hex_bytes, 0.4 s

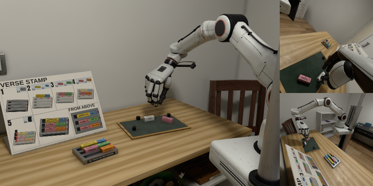R 98 434 1276, -12 99 1, -69 -8 -72, 24, tips 21 44 177, 34 89 178, 9 89 178, -14 57 93, -31 56 84. Camera 548, 1 29 96, 100 -2 0

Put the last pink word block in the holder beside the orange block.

8D95FD8E17EB8DC60DD44800800800800800800800800800800800800800800800
